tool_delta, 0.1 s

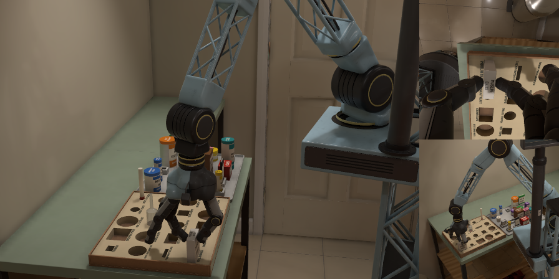R -46 628 1064, -1 100 1, -99 -1 16, 19, tips 0 -22 176, 30 97 176, 0 20 178, -30 95 175. Camera 717, 0 34 94, 100 1 0

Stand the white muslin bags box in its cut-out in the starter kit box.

R500500499500500500509t500495500i500502499m500505500r500502499
